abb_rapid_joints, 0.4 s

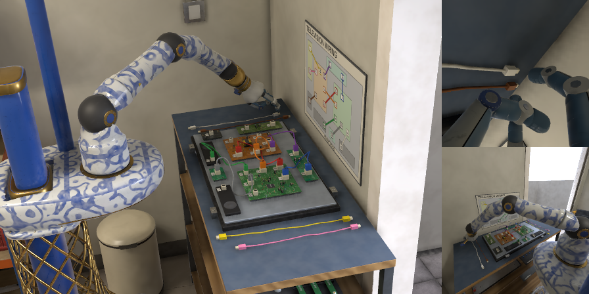R joints -39 68 0 61 -58 28 83, 692 391 35, 67 3 -75, 74 5 67, 38, tips 0 28 103, 23 13 146, -23 13 147. Torso joints 590. Base. Camera 105 -1632 1053, 16 86 -49, 97 -22 -6
MoveAbsJ [-39.5,67.6,0.0,60.7,-57.5,27.9,82.6], vmax, fine, tool0;
g_MoveTo 37.9;
Set_thumb [0.0,28.4,102.7];
Set_index [22.5,13.3,146.4];
Set_middle [-22.7,13.2,146.7];
Set_torso [590.0];
Set_base [0.0,0.0,0.0];

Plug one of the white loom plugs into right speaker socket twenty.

MoveAbsJ [-39.1,70.7,0.2,59.1,-59.4,26.9,84.8], vmax, fine, tool0;
g_MoveTo 38.4;
Set_thumb [0.0,28.5,102.3];
Set_index [23.3,12.7,146.5];
Set_middle [-22.7,12.8,146.4];
Set_base [0.0,-0.1,0.0];
